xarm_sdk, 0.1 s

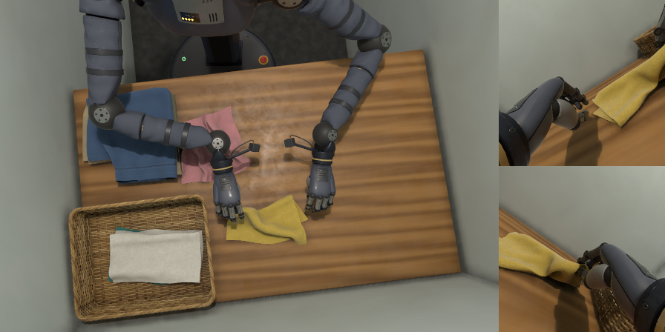R 638 98 68, 62 13 -78, 76 15 63, 0, tips 17 54 118, 26 63 126, 3 62 127, -13 53 121, -27 55 109. L 612 319 60, 63 -10 -77, -78 -2 -63, 8, tips 14 -35 122, 22 -59 128, 4 -57 125, -13 -57 122, -27 -59 109. Base. Camera 604 134 1169, -10 0 -100, -2 100 0
right.set_servo_cartesian([637.9, 98.5, 67.8, 141.0, -0.5, 101.3])
right.set_gripper_position(0)
right.move_thumb(17.2, 53.7, 118.1)
right.move_index(25.8, 63.0, 126.4)
right.move_middle(3.1, 61.6, 126.8)
right.move_ring(-12.8, 53.3, 121.4)
right.move_little(-27.1, 55.3, 109.0)
left.set_servo_cartesian([612.3, 318.8, 59.9, -141.0, -4.9, -92.7])
left.set_gripper_position(73)
left.move_thumb(13.8, -34.9, 122.3)
left.move_index(22.2, -59.1, 127.5)
left.move_middle(3.6, -57.1, 125.4)
left.move_ring(-12.6, -56.9, 121.5)
left.move_little(-27.3, -59.1, 109.0)
base.move(0.0, 0.0, 0.0)

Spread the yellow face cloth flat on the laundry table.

right.set_servo_cartesian([641.3, 101.0, 99.0, 144.4, 1.5, 100.3])
right.set_gripper_position(5)
right.move_thumb(20.9, 78.0, 101.3)
right.move_index(19.2, 34.9, 114.2)
right.move_middle(4.8, 46.1, 119.5)
right.move_ring(-12.8, 53.2, 121.4)
left.set_servo_cartesian([607.2, 333.6, 74.2, -144.7, -9.2, -94.7])
left.set_gripper_position(171)
left.move_thumb(14.8, -27.9, 123.3)
left.move_index(21.2, -66.1, 126.5)
left.move_middle(3.6, -65.1, 125.4)
left.move_ring(-12.6, -64.9, 121.5)
left.move_little(-27.3, -67.1, 109.0)
